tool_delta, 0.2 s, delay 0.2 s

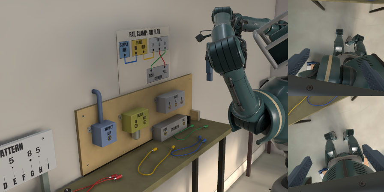R 369 246 1259, 0 100 0, 77 0 64, 110. L 271 221 1061, 0 100 0, 77 0 64, 110. Base. Camera 677, -1 27 96, 100 3 0

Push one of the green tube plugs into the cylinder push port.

R500500500 L500500500 B544490596
